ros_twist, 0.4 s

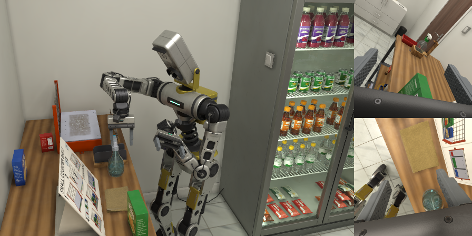R 472 46 1132, 9 12 -99, 83 -56 0, 70. L 361 239 1133, 57 82 -6, 77 -50 39, 104. Base. Camera 1222 1124 1849, -65 -64 -41, -72 69 4

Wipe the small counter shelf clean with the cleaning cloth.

right_twist: {linear: {x: 0.009, y: -0.013, z: -0.035}, angular: {x: 0.00, y: 0.00, z: -0.04}}
right_gripper: {position: 0.070}
left_twist: {linear: {x: 0.000, y: 0.000, z: 0.000}, angular: {x: 0.00, y: 0.00, z: 0.00}}
left_gripper: {position: 0.104}
cmd_vel: {linear: {x: 0.000, y: 0.000}, angular: {z: -0.004}}
